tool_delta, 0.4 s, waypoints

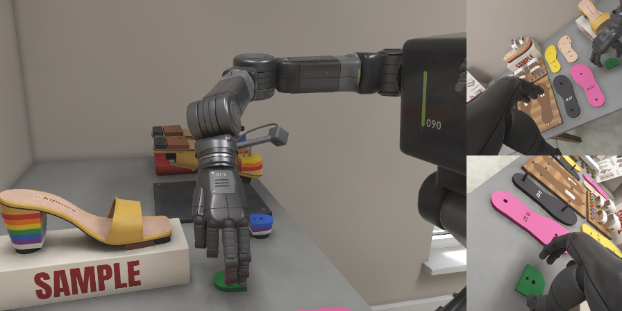R 1 305 515, 0 100 0, 14 0 -99, 57, tips 15 11 124, 24 83 126, 6 83 125, -10 40 66, -21 39 59. L 272 28 380, 0 100 0, 94 0 33, 96, tips 15 12 123, 21 -106 124, 4 -106 125, -13 -107 122, -28 -104 102. Base. Camera 343, 0 27 96, 100 -1 0

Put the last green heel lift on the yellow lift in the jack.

R501496525500500500501t500500500i500500500m500500500r500500500l501500500 L500500500 B500500500
